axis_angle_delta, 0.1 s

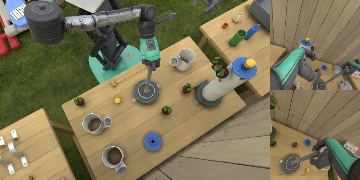R 462 -267 439, -1 0 -100, 68 -73 0, 25, tips 15 27 124, 24 67 126, 6 67 125, -10 41 61, -22 40 56. L 542 25 534, -18 -86 -48, -98 21 -1, 46, tips 15 -16 124, 23 -77 125, 6 -77 125, -10 -40 66, -22 -39 60. Base. Camera 571 -629 1138, -16 29 -95, 88 48 0

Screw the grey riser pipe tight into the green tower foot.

right position: -0.1 -0.2 0.0; rotation: 0.01 0.00 1.00 27.2; gripper: 2.5; thumb: -0.1 -0.1 0.0; index: 0.0 0.0 0.0; middle: 0.0 0.0 0.0; ring: 0.0 0.0 0.1; little: 0.0 0.0 0.3
left position: 0.0 -0.1 0.0; thumb: 0.0 0.0 0.0; index: 0.0 -0.1 0.0; middle: 0.0 -0.1 0.0; ring: 0.0 -0.1 -0.1; little: 0.0 0.0 0.0
base: 0.0 0.0 0.0
